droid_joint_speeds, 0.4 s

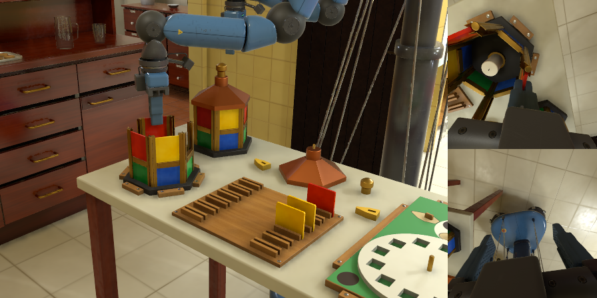R joints -17 7 107 0 -114 17, 449 -105 205, 0 0 -100, 0 -100 0, 94. L joints 30 17 78 0 -96 7, 483 445 124, 0 0 -100, 60 -80 0, 3. Torso joints 830. Base. Camera -34 1514 526, 28 -88 -38, -95 -31 1

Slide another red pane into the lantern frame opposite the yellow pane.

[0.00, 0.00, 0.00, 0.00, 0.00, 0.00, 0.00, 0.00, 0.00, -0.04, 0.00, 0.04, 0.00, 1.00, 0.000, 0.000, 0.000, 0.000]
